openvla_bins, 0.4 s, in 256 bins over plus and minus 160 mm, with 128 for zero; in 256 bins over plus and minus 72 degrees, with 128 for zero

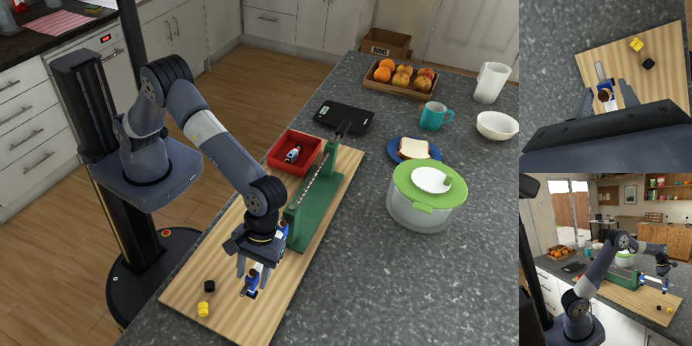R -17 238 851, -13 86 49, -88 -32 34, 48. Base. Camera 899, 1 -73 -69

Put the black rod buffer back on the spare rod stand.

123 94 111 128 123 124 112 128 128 128
